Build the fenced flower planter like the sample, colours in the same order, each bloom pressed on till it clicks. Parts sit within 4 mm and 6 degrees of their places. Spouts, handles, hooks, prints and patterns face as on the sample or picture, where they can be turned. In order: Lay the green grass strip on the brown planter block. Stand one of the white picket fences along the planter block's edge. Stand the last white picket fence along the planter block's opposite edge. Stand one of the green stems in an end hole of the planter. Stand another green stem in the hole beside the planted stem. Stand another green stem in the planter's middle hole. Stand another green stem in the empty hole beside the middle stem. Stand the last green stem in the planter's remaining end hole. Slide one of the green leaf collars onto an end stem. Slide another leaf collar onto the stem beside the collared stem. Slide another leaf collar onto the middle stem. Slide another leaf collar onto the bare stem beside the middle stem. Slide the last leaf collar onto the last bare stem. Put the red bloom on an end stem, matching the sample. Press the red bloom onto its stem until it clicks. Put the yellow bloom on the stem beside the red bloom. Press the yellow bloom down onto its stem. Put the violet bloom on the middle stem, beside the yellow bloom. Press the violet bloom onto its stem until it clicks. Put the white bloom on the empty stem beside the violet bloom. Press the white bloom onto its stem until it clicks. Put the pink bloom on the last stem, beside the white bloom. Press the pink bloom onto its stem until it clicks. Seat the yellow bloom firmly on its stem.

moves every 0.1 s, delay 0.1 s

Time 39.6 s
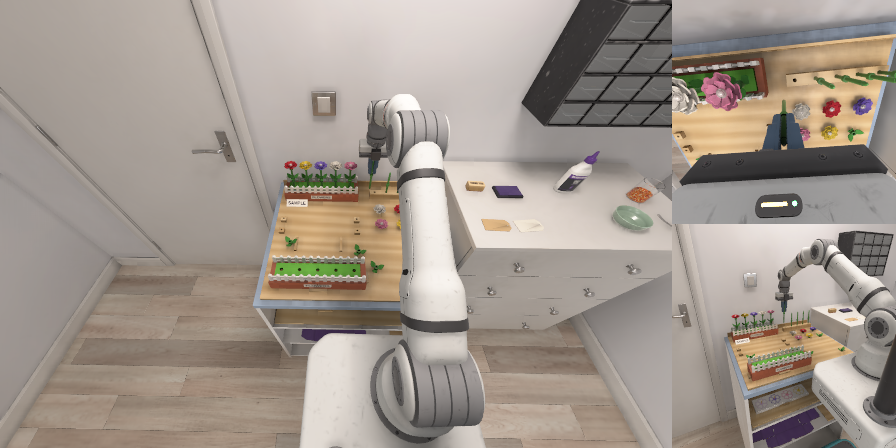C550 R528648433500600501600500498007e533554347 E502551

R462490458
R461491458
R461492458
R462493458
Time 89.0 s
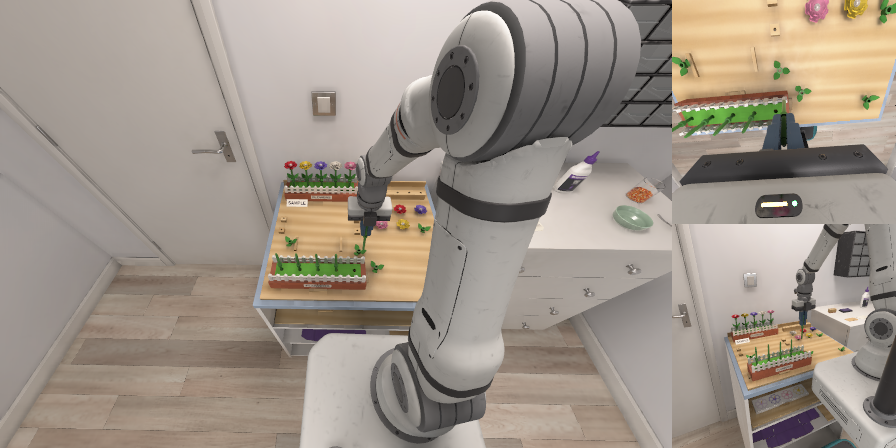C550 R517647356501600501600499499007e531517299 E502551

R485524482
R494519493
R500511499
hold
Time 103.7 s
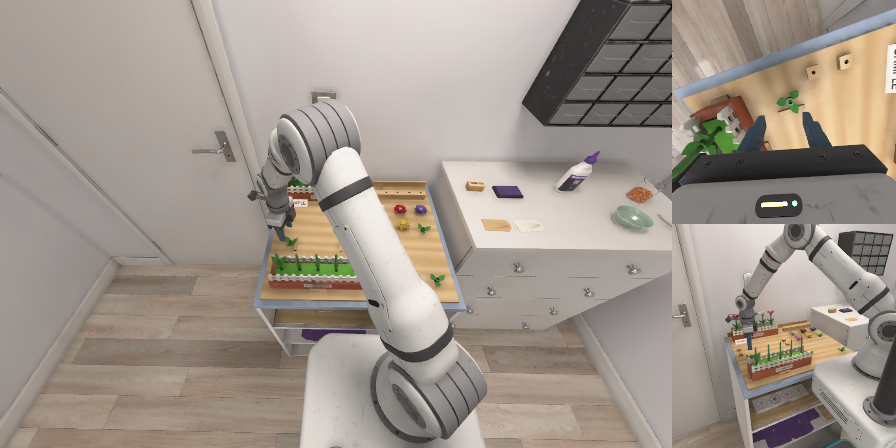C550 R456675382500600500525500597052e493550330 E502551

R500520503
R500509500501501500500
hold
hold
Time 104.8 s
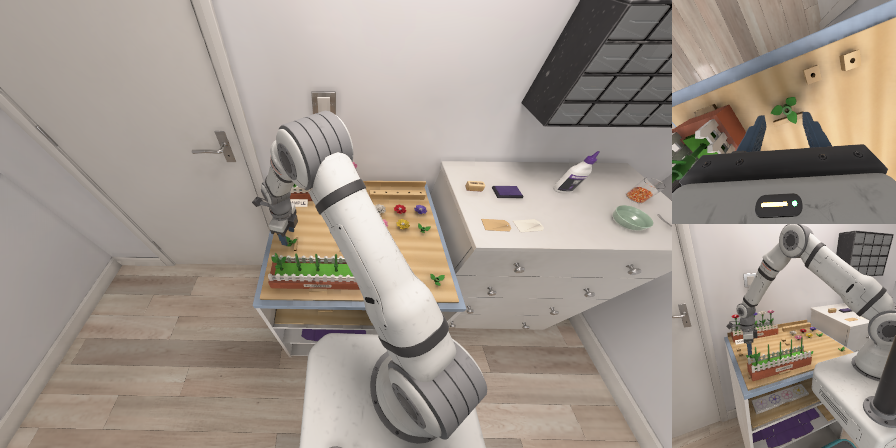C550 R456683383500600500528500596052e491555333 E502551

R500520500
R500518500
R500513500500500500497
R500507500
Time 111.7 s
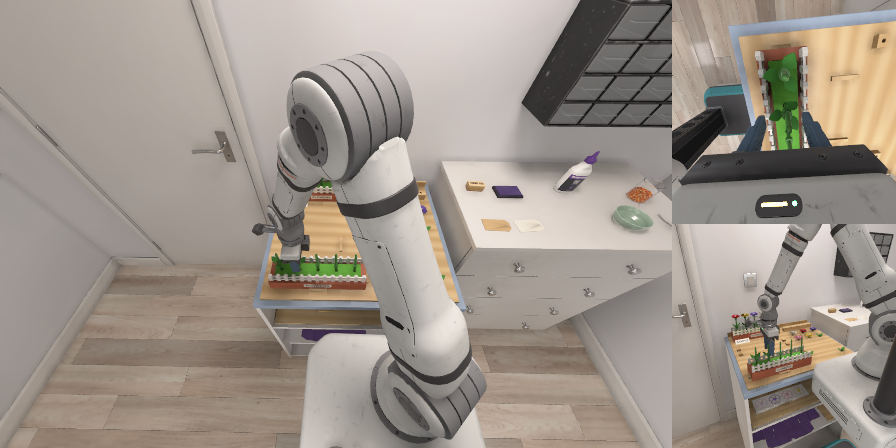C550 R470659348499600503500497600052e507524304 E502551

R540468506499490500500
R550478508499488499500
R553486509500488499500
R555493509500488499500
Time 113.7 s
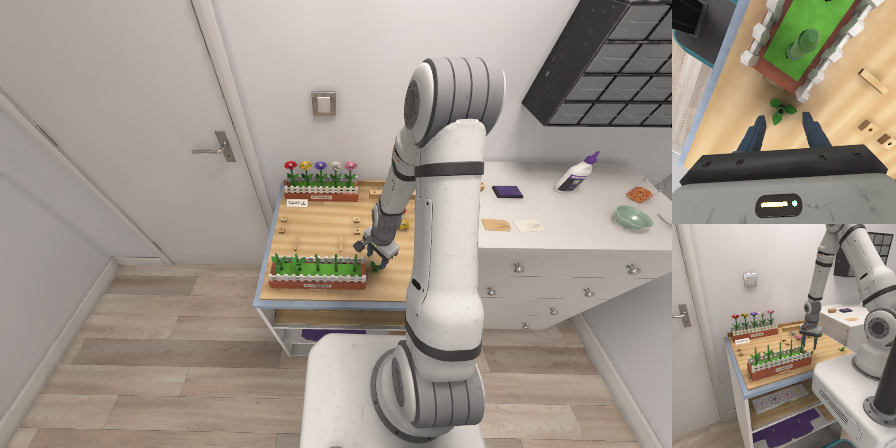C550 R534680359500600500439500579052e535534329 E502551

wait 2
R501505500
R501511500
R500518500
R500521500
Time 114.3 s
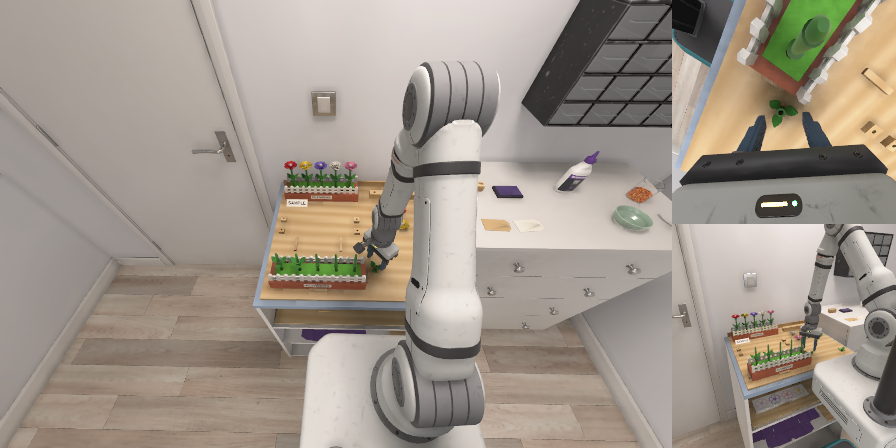C550 R534684359500600500439500579052e535537332 E502551

R500518500
R500513500500500500497
R500507500
R500504500500500500497
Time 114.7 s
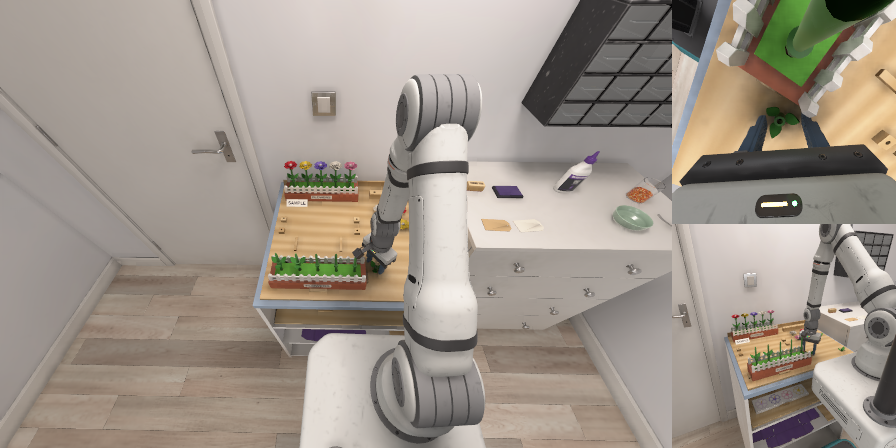C550 R534691359500600500439500579046e535542337 E502551

hold
R500500500500500500497
hold
R500499500501500500497
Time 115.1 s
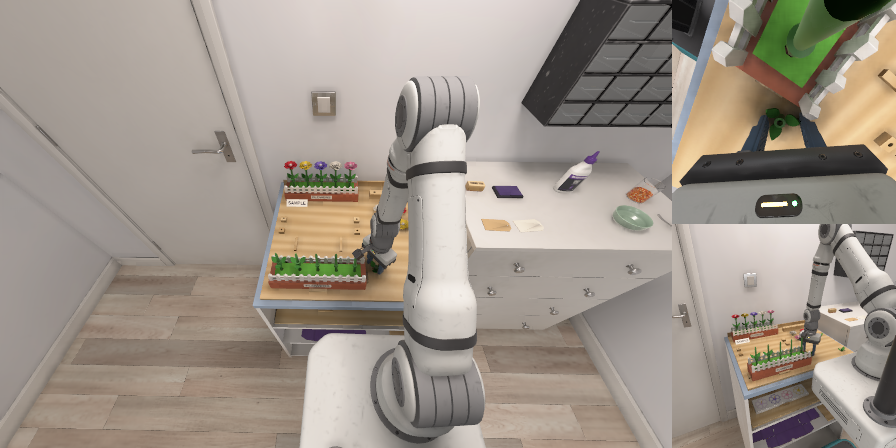C550 R534691359500600500439500579044e535542338 E502551

hold
hold
hold
R500492500
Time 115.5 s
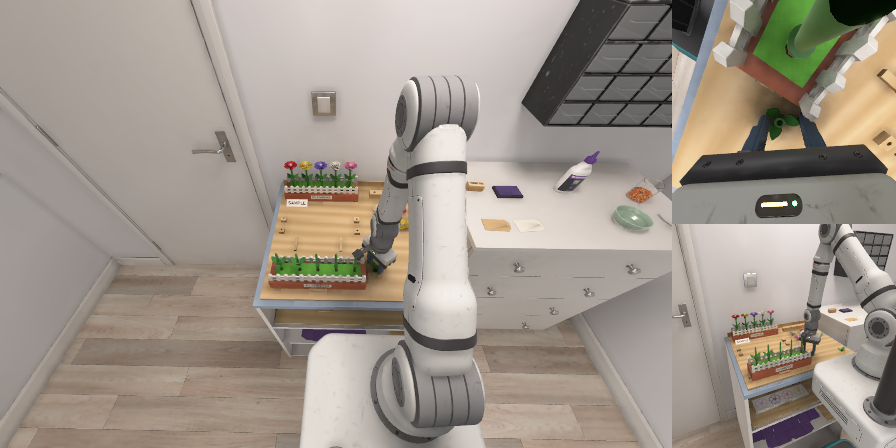C550 R534691359500600501439500579044e535542337 E502551

R500482500
R500472499500502500500
R499468499499505500500
R498467500499511500500
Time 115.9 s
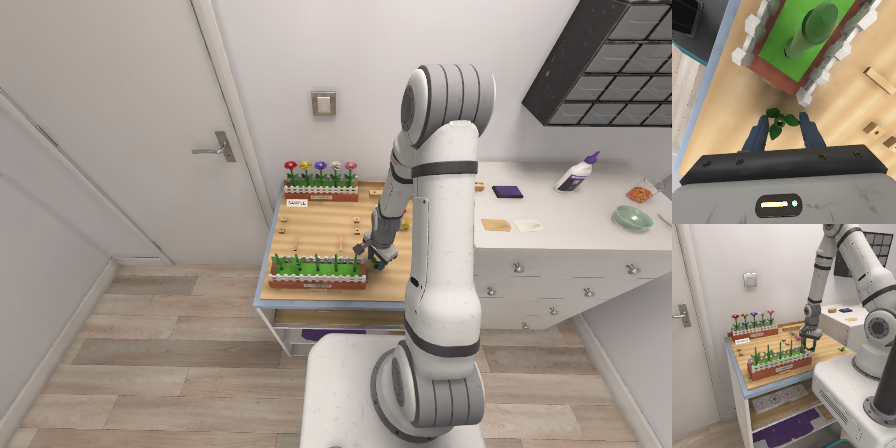C550 R534681359500600500442500581044e535534329 E502551

R497469500500517500500
R495471500500520500500
R493472499500520500500
R491473500500519500500
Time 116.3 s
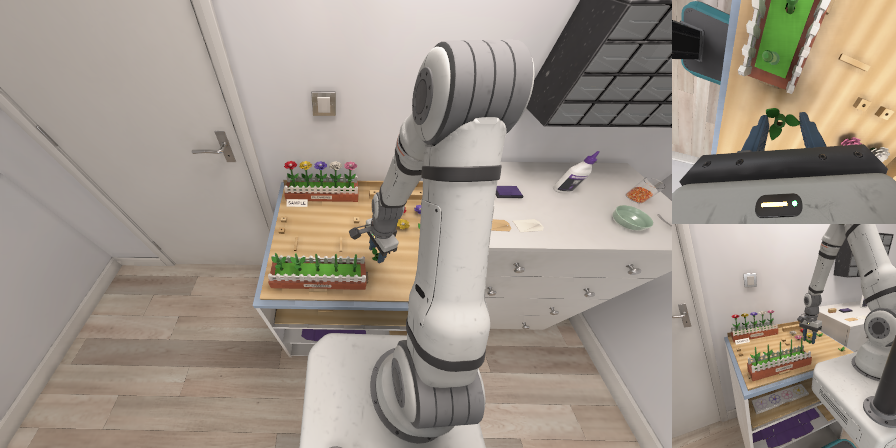C550 R531667359500600500468500595044e535526318 E502551

R489474499500519500500
R486475499500520500500
R483476499500520500500
R481478499500519500500
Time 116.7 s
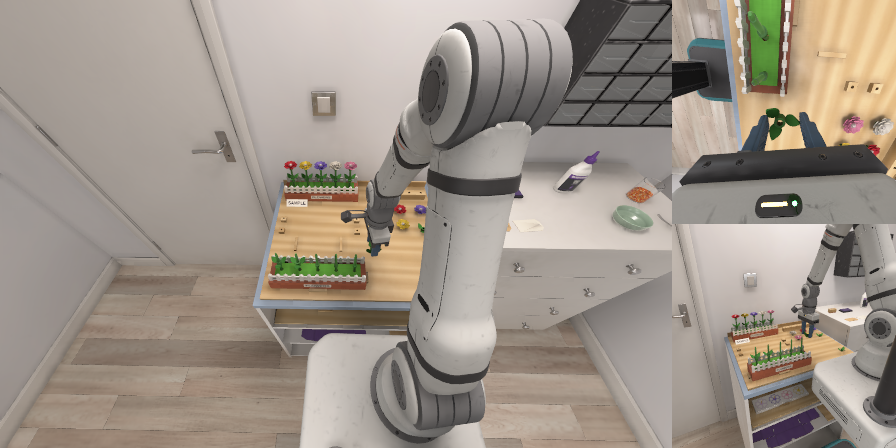C550 R526657359500600501493499600044e533521308 E502551

R479480498499519500500
R477482498499520500500
R475485498500520500500
R474487498500519500500
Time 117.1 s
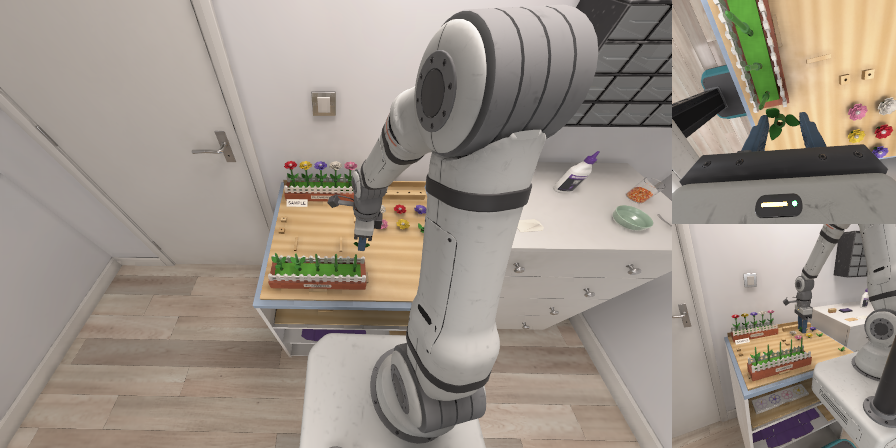C550 R517650358501600500522500598044e530518302 E502551

R473489498500519500500
R473491498500520500500
R472493498500520501500
R471495498500520501500
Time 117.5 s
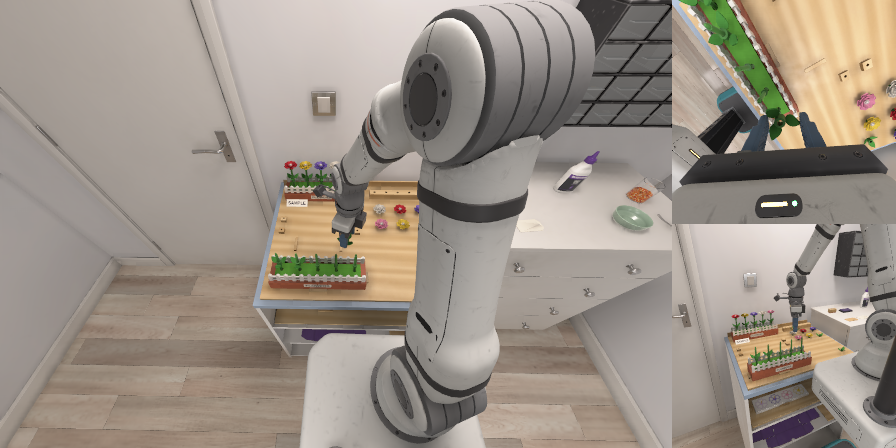C550 R505646357500600500549500587044e526518299 E502551

R471497498500520500500
R471500498500519500500
R471502498500519500500
R472506498500520500500
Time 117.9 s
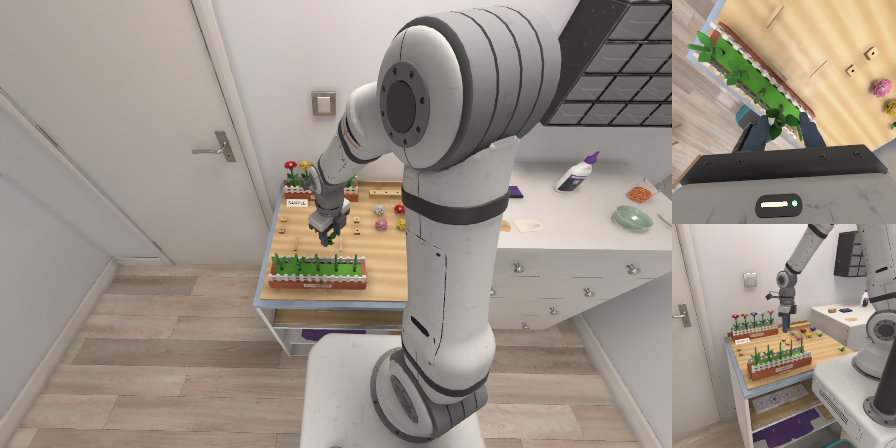C550 R493645356501600500571500570044e521519300 E502551

R473508498500519500500
R479511498500517501500
R487512499500513501500
R494508500500507501500
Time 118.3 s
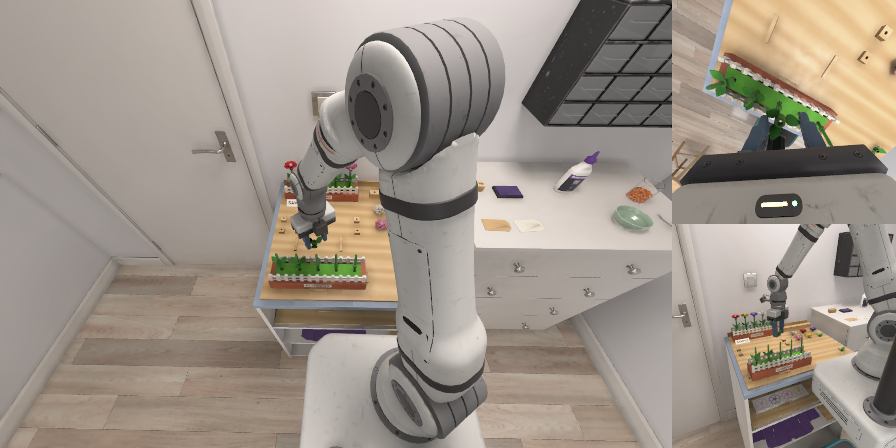C550 R484650355500600500586500551044e515521303 E502551

hold
hold
R500499499500500500500
hold
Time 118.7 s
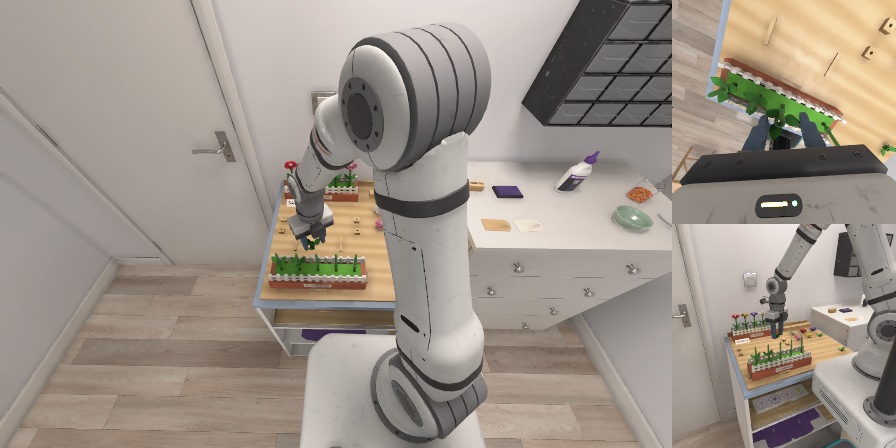C550 R483650355500600500587500549044e515522303 E502551

hold
hold
R504502494
R507505487500501500500
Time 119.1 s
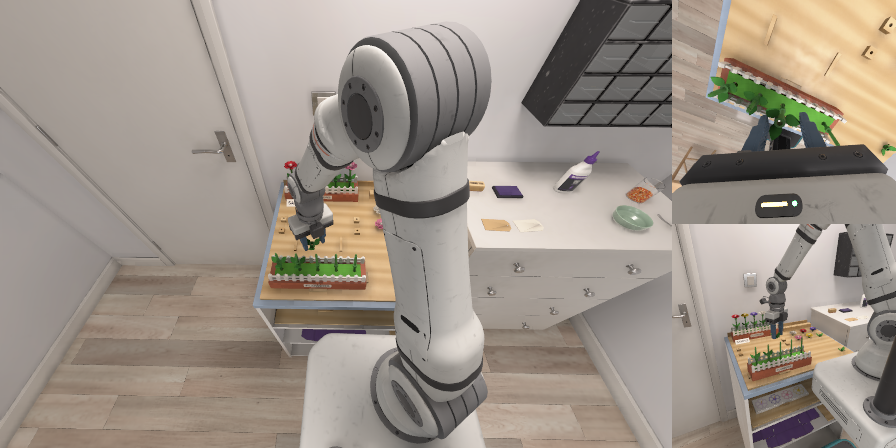C550 R484651354500600500587500549044e515522303 E502551

R507507487
R505509491
R502512496
R501513498
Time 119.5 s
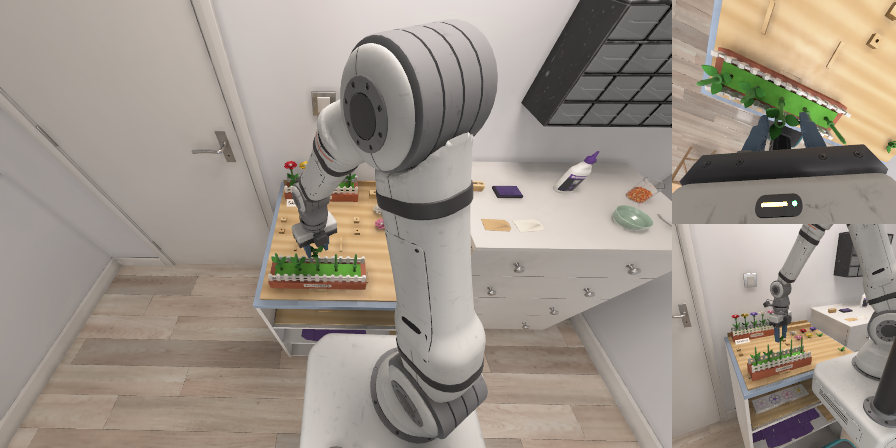C550 R486655350500600500588500548044e515522303 E502551

R500515499
R500519500
R500523501
R501525500
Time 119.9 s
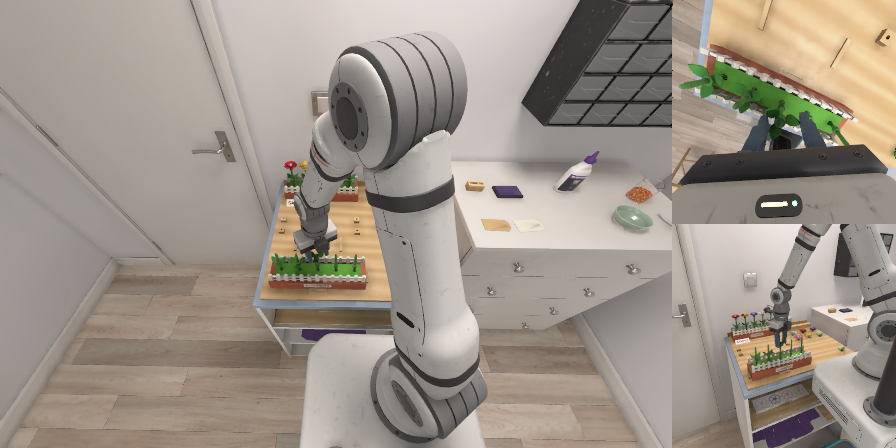C550 R486662350500600500588500548044e512525309 E502551

R501521500
R501515500
R500508500
hold
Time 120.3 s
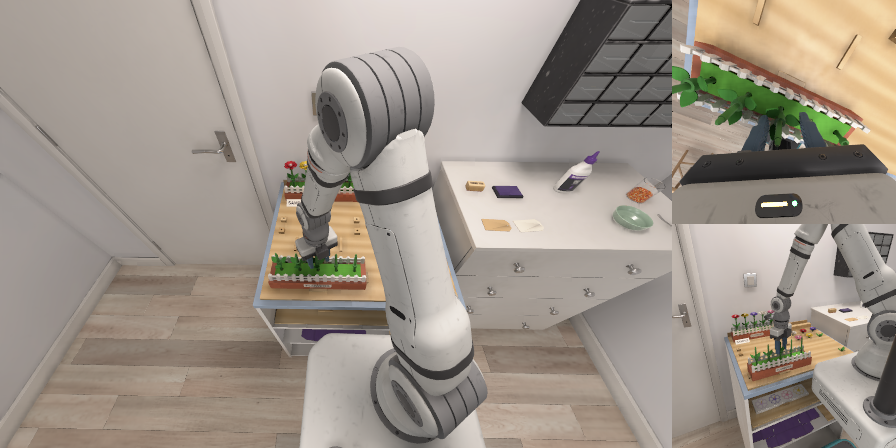C550 R486669350500600500588500548044e509529313 E502551

hold
R500500500500500501497
hold
hold
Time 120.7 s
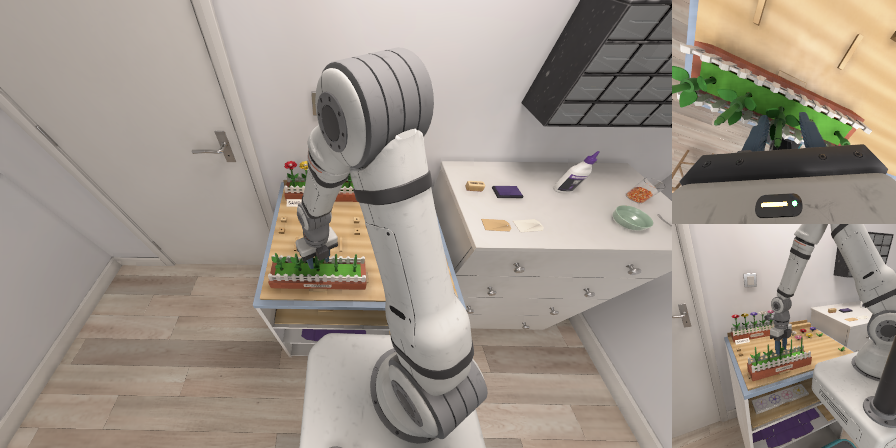C550 R486669350499600500588501548043e509529313 E502551

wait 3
R500500500500500499509
hold
R500500500500500500500
hold
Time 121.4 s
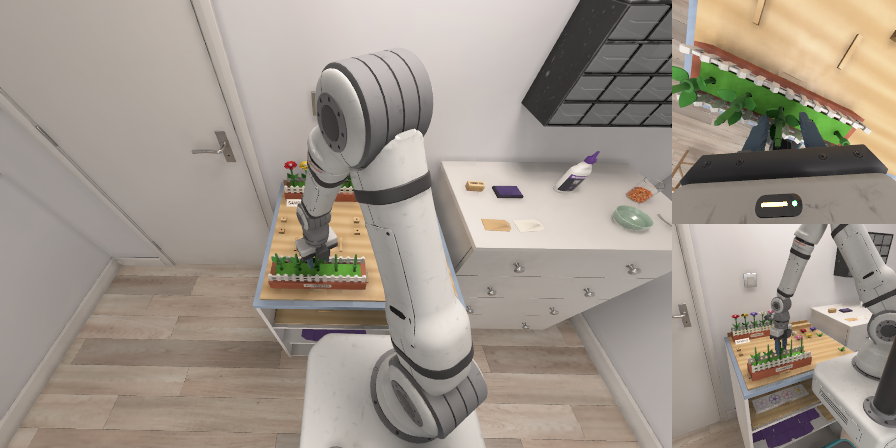C550 R486669350500600500588500548051e509529313 E502551

hold
R500500500
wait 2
R500491500
R500480500
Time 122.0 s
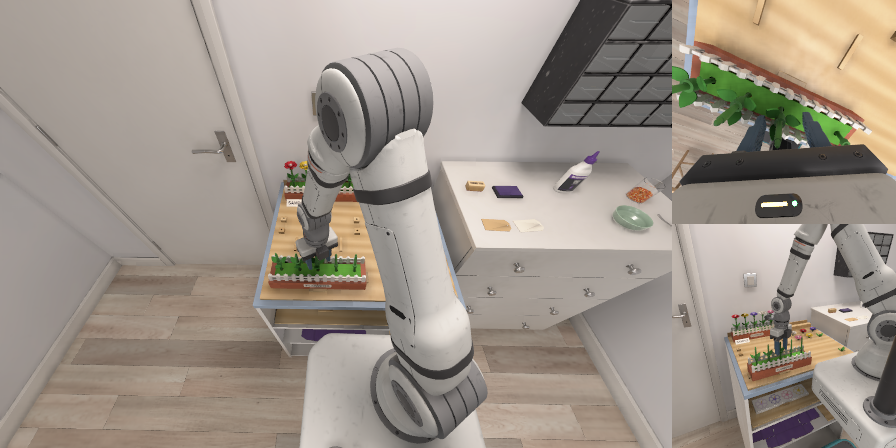C550 R486669350499600500588501548052e509528313 E502551

R503465500
R508456499500501500500
R520454499
R533460499500501500500
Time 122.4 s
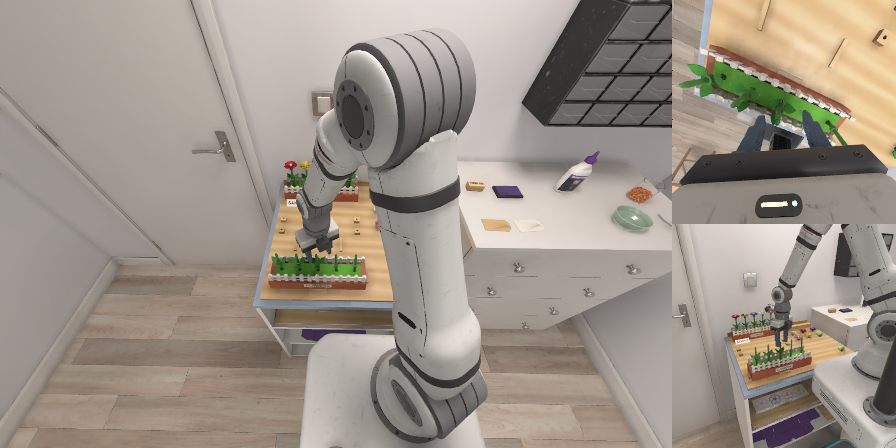C550 R490652350499600500588501547052e519520301 E502551

R546474499
R554488498500501499500
R557499499500501499500
R557506499
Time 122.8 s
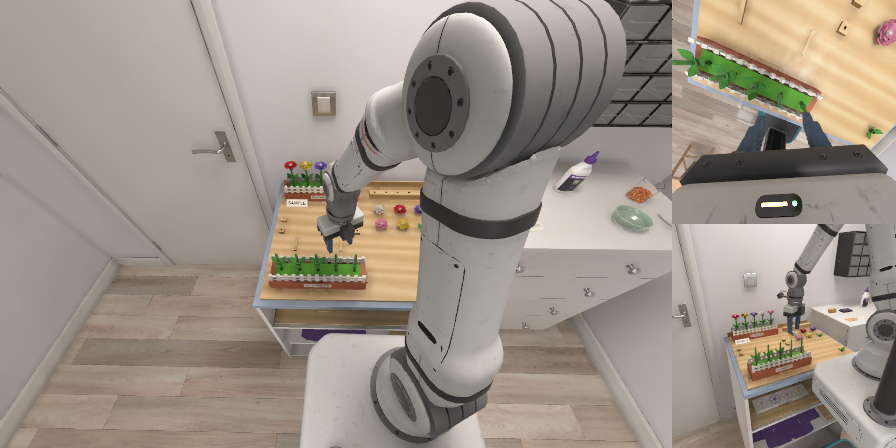C550 R508644350499600500589501546052e530515293 E502551

R557512499500501499500
R557516498
R556519498500501499500
R555520498
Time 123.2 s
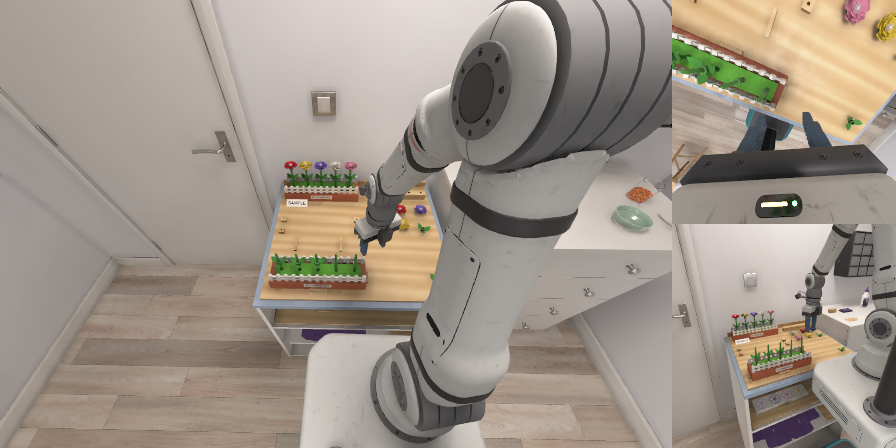C550 R532649349499600500589500545052e538516296 E502551

R555522499500501500500
R554524499
R554526499500501499500
R553527499500502499500
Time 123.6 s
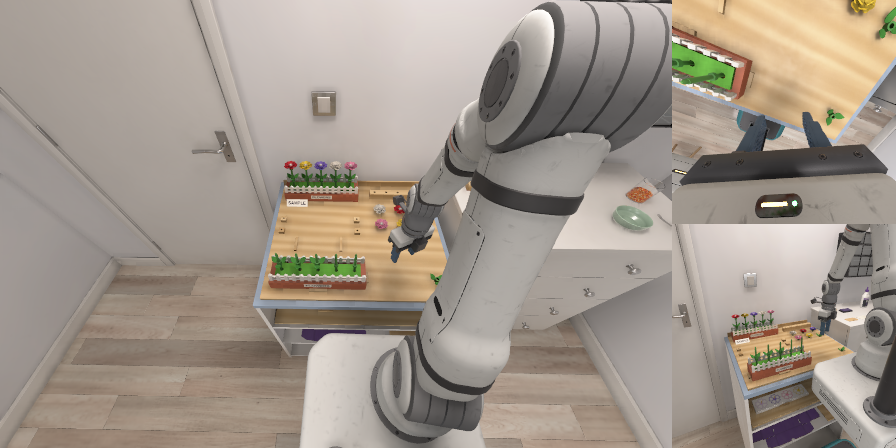C550 R555659349499600500590501544052e548520305 E502551

R552529499
R550531499500501499500
R547531499
R541530499500501499500
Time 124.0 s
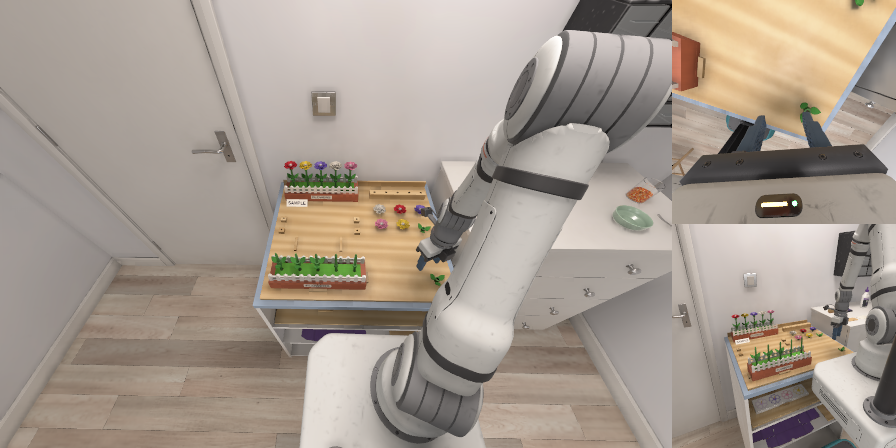C550 R578672348499600500591501542052e563528315 E502551

R529526499
R517520500
R507510500
R503503500
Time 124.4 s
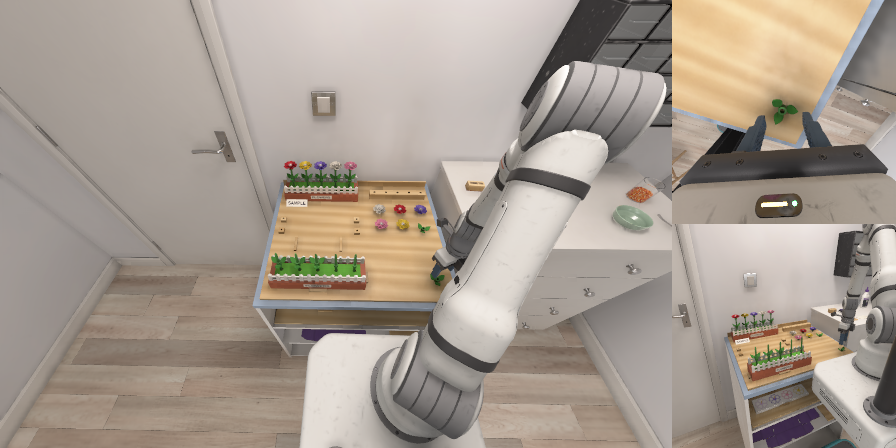C550 R587680348500600500591501542052e571535321 E502551

hold
hold
hold
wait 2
R499505499500501500500
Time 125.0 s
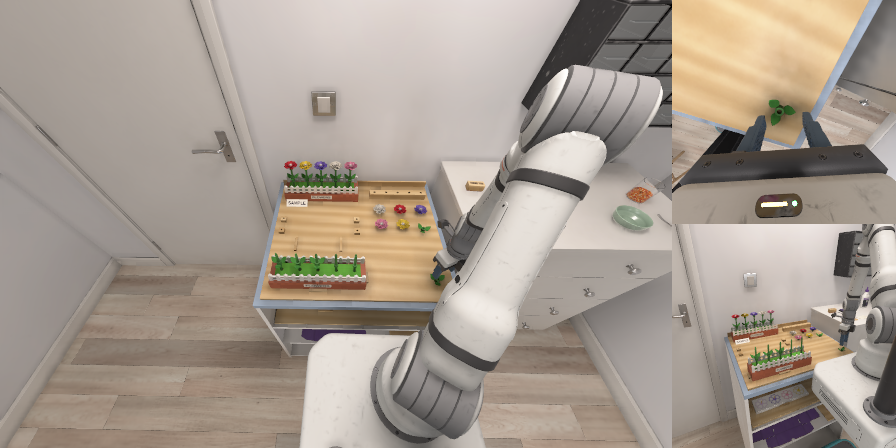C550 R587680348500600500591500542052e571535321 E502551

R499511498500502500500
R499518498
R500521499501501500500
R500519499
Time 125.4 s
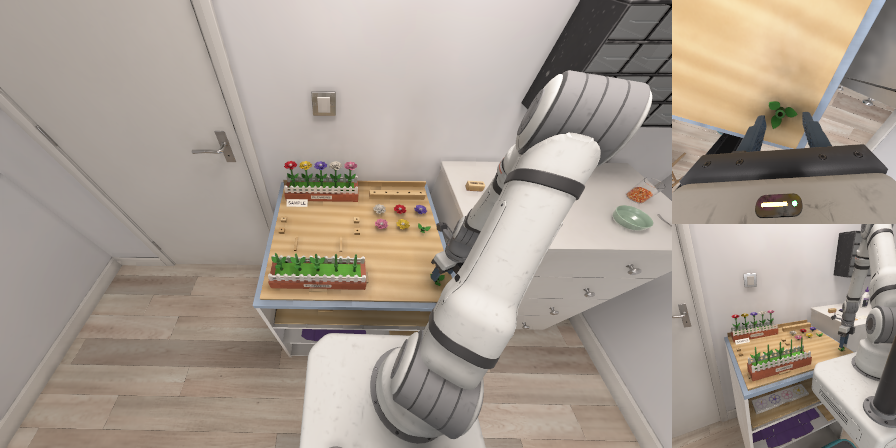C550 R587686347500600500592500540052e574539325 E502551

R500513499500500500497
R500507500
R500503500500500500497
hold
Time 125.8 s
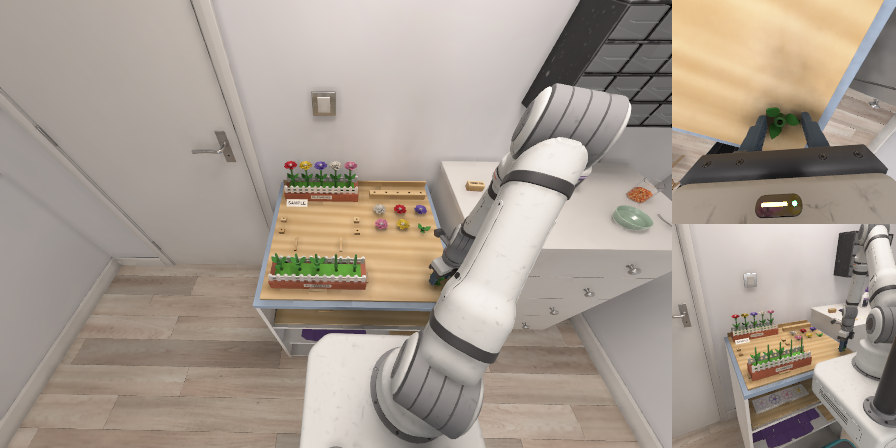C550 R587691347500600500592500540047e576542328 E502551

R500500500500500500497
hold
R500500500500500500497
hold
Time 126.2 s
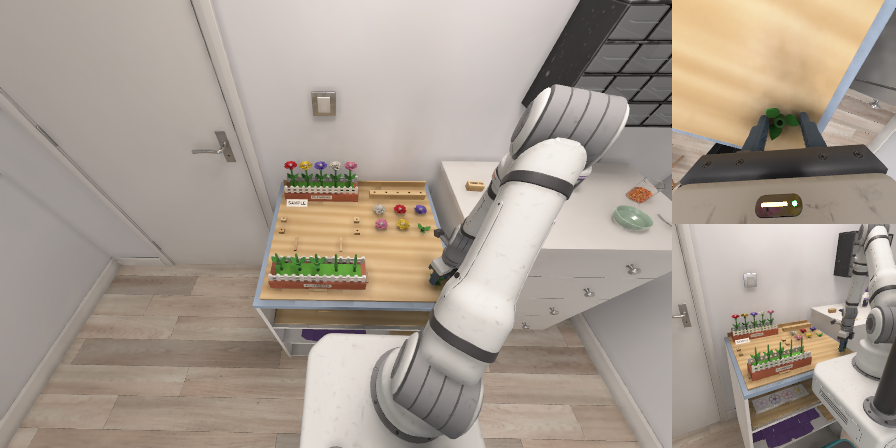C550 R587691347500600500592500540044e576542328 E502551

hold
R500492500500500500497
R498483500
R489474501
R477468502500499500500
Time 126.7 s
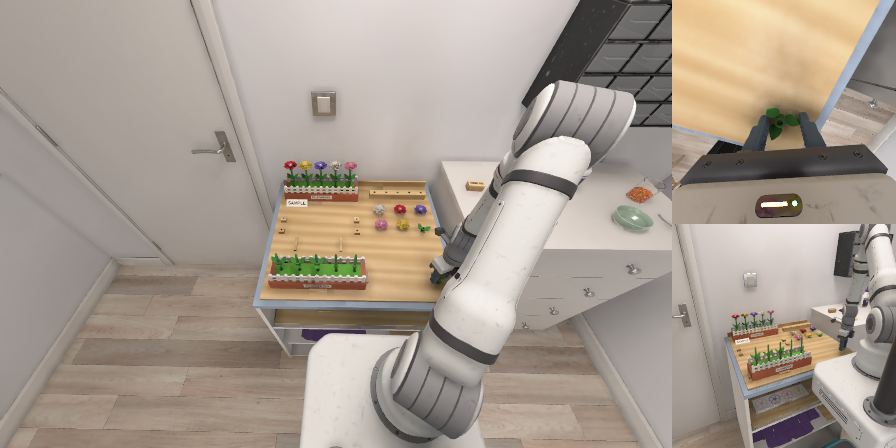C550 R586686347500600500592500540044e572537324 E502551

R466467503
R459469503500498500500
R455471504
R454473505500499500500
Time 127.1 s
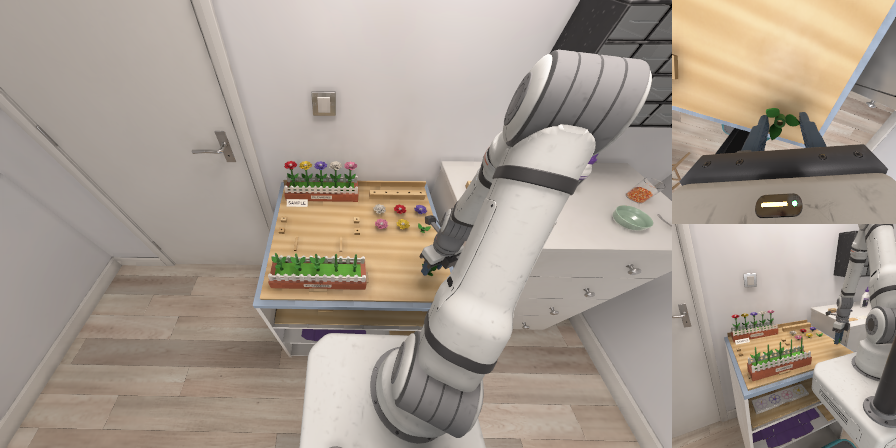C550 R572673348500600500591500542044e557527316 E502551

R453475504500499500500
R452476504500498500500
R452476505
R451477505500498501500
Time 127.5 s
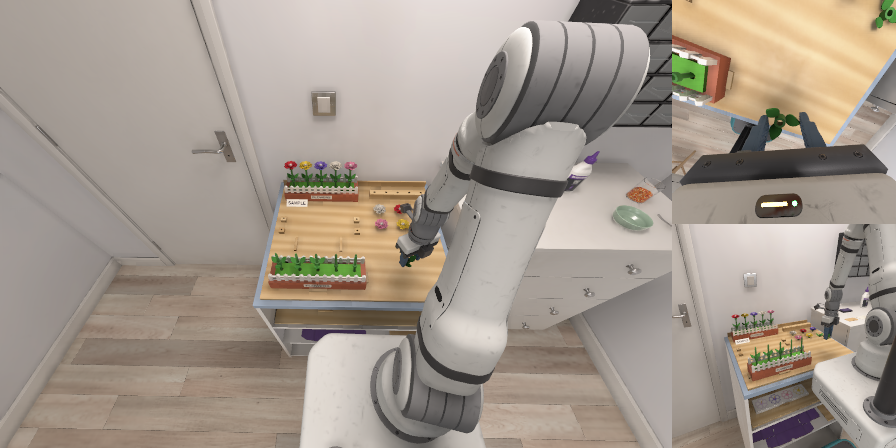C550 R552662350501600501590499544044e544520307 E502551

R451479505
R450480505499498501500
R450481505
R449483505500498501500
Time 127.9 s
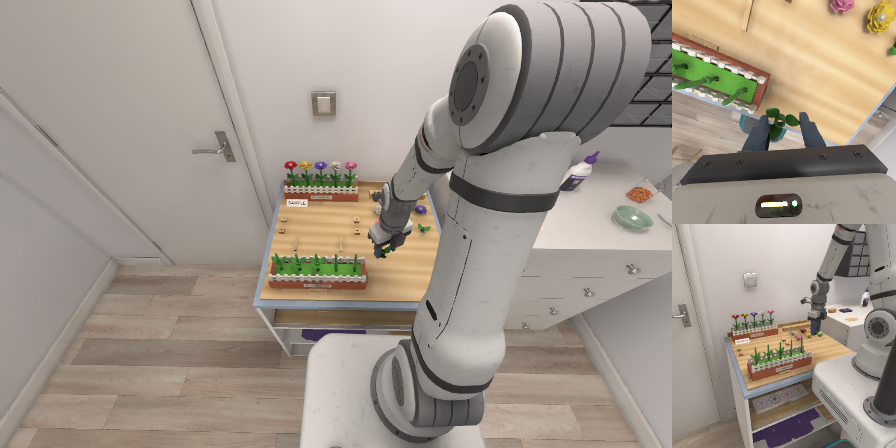C550 R531653352501600500589499546044e534517300 E502551

R448485505
R448488505500499500500
R451493506500499500500
R456500505500498501500
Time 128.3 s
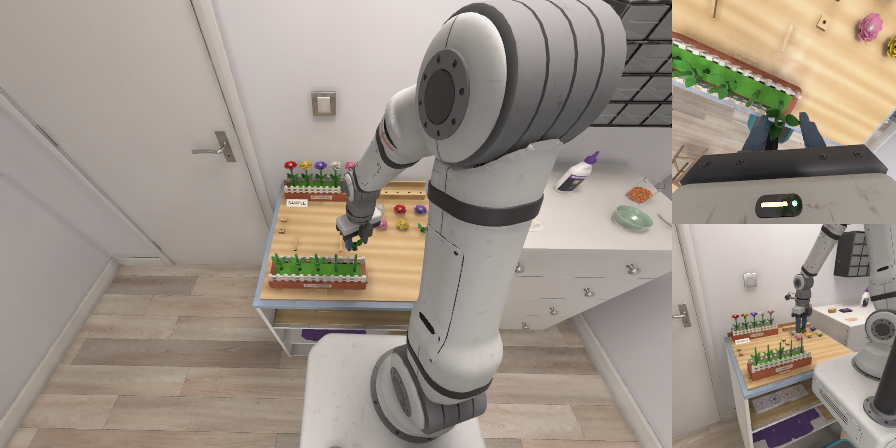C550 R509647354501600501588499547044e527517298 E502551

R470507503
R484511502
R494508502
hold
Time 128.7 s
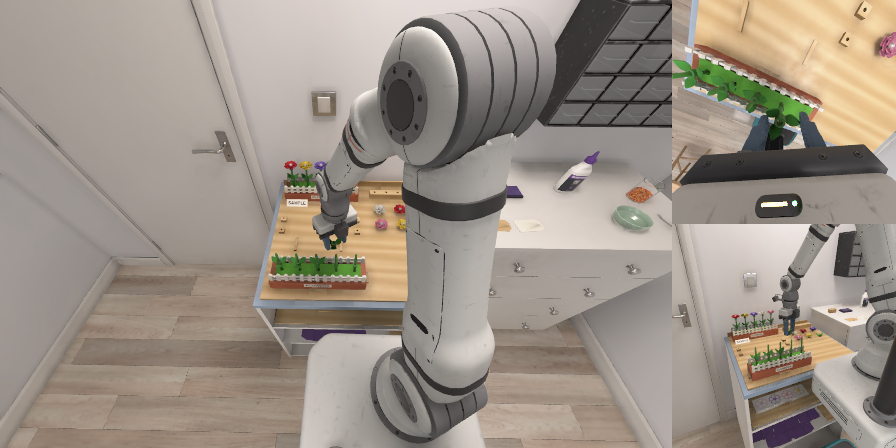C550 R498650355500600500587500549044e522519302 E502551

R500500500
hold
hold
hold
hold
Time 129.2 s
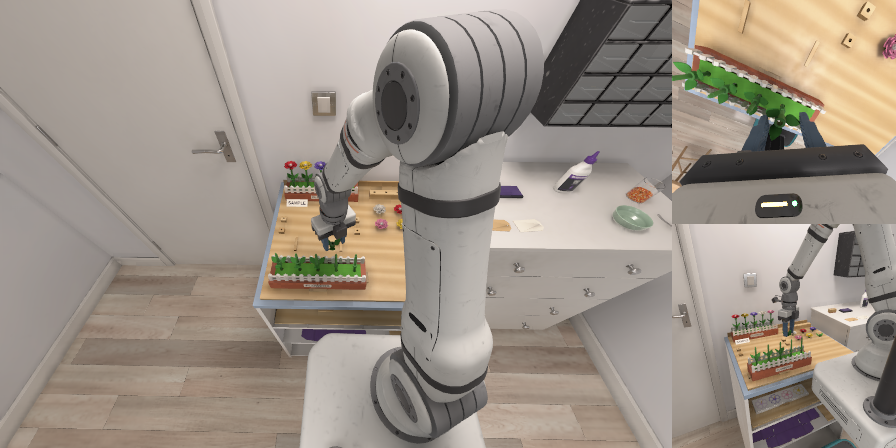C550 R498650355500600500587500549044e522520302 E502551

R504502493
R507505487500500501500
R507507488
R505509492500501501500
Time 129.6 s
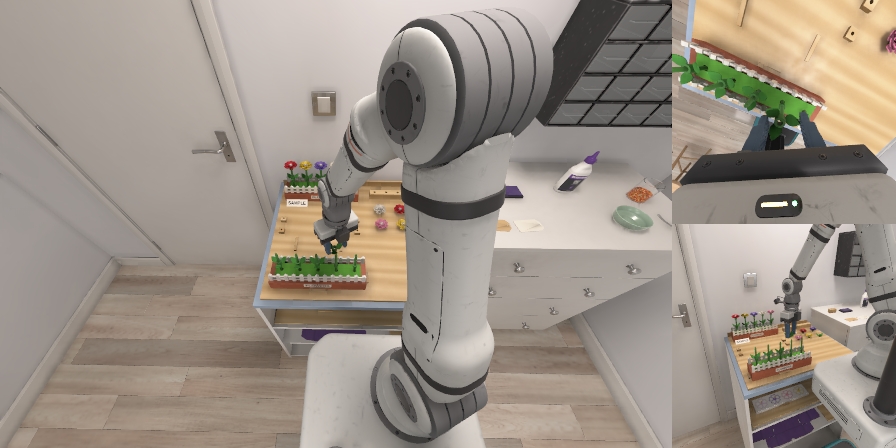C550 R500652351499600501587501549044e523519301 E502551

R502512496
R500513499
R500515500
R500519500
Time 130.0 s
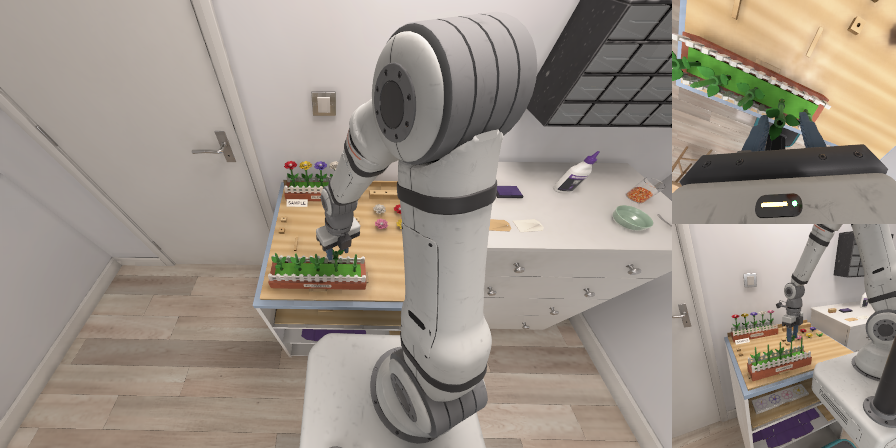C550 R501658350499600500588501548044e521521305 E502551

R500523499
R500524499
R500521499
R501515500
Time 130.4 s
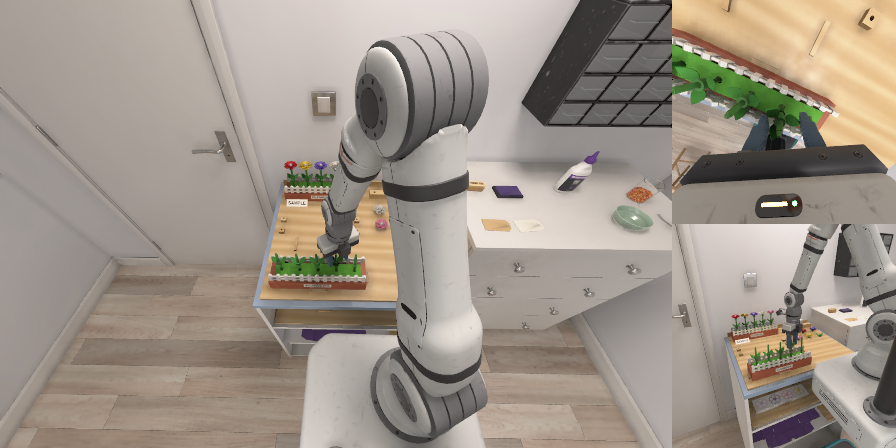C550 R501667350499600500588501548044e518525313 E502551

R500508500
R500502500
hold
R500501500500500500497
hold
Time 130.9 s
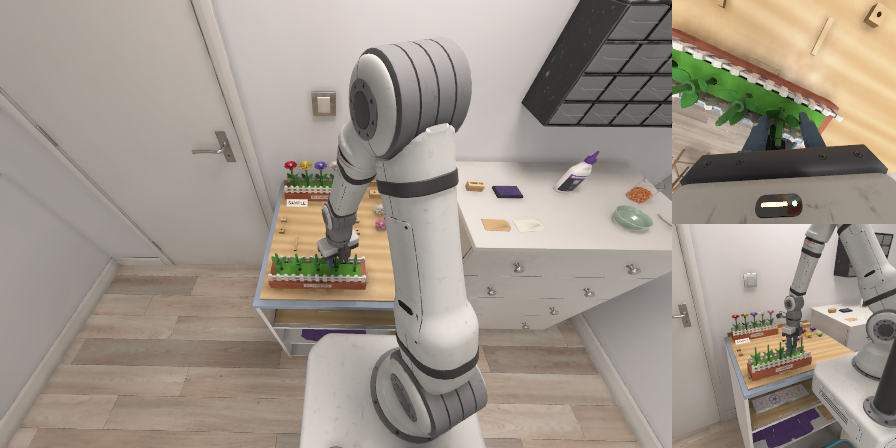C550 R501669350498600500588501548043e517527314 E502551

hold
hold
hold
R500501500500500500509
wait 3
